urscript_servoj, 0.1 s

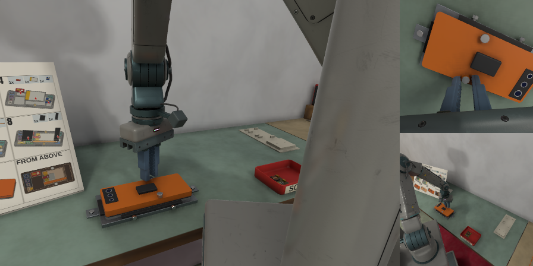R joints -93 36 -45 123 42 39 142, 291 344 48, 0 -1 -100, -84 54 0, 16. Torso joints 482. Base. Camera -196 232 325, 94 1 -34, 3 -100 5
servoj([-1.6289, 0.6257, -0.7911, 2.1420, 0.7288, 0.6720, 2.4764])
rq_move(219)
set_torso([0.482])
set_base([0.000, 0.000, 0.0000])

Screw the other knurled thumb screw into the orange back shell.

servoj([-1.5311, 0.5706, -0.6615, 2.1461, 0.5997, 0.6186, 2.0558])
set_base([0.000, 0.000, -0.0006])
